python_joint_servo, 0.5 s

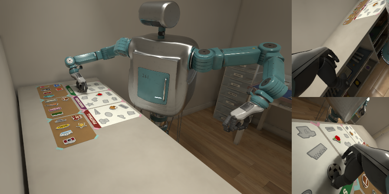R joints -50 55 54 90 107 -93 -112, 181 -549 8, 0 0 -100, 16 99 0, 33, tips 16 14 109, 16 80 109, 6 44 71. L joints 79 125 -87 124 125 -47 -59, 273 459 132, 0 0 -100, -77 64 0, 28, tips 16 -17 107, 16 -76 107, 6 -44 75. Torso joints 259. Base. Camera 983 429 535, -80 -44 -41, -51 86 7
right.servo_j([-0.881, 0.954, 0.936, 1.568, 1.873, -1.615, -1.950])
right.gripper.move(0.033)
right.move_thumb(0.016, 0.014, 0.109)
right.move_index(0.016, 0.080, 0.109)
right.move_middle(0.006, 0.044, 0.071)
left.servo_j([1.371, 2.190, -1.510, 2.165, 2.190, -0.828, -1.027])
left.gripper.move(0.028)
left.move_thumb(0.016, -0.017, 0.107)
left.move_index(0.016, -0.076, 0.107)
left.move_middle(0.006, -0.044, 0.075)
torso.move(0.259)
base.move(0.000, 0.000, 0.000)

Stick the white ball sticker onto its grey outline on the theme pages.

right.servo_j([-0.814, 0.906, 0.905, 1.613, 1.818, -1.630, -1.913])
right.move_thumb(0.015, 0.014, 0.109)
right.move_index(0.016, 0.079, 0.109)
right.move_middle(0.006, 0.044, 0.073)
left.servo_j([1.370, 2.189, -1.510, 2.165, 2.189, -0.827, -1.026])
left.move_thumb(0.017, -0.017, 0.106)
left.move_index(0.016, -0.077, 0.107)
